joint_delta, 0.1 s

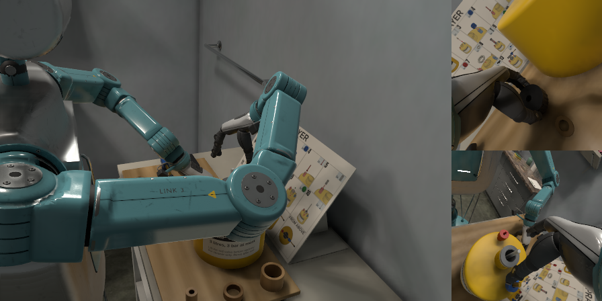R joints 84 7 -61 70 99 -89 -53, 472 41 269, -1 1 -100, -41 91 1, 96, tips 16 -12 123, 24 106 124, 6 105 125. L joints 67 57 -95 118 26 -51 65, 448 206 39, 0 0 -100, -95 30 0, 63, tips 15 -9 124, 24 -87 126, 6 -87 125. Torso joints 326. Base. Camera 143 -644 696, 36 81 -47, 92 -39 5

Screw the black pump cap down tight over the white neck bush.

R499506503511499504511500t500504501i500497501m500497500 L503501502505503494501486t501480498i499510500m500511498 B500500500
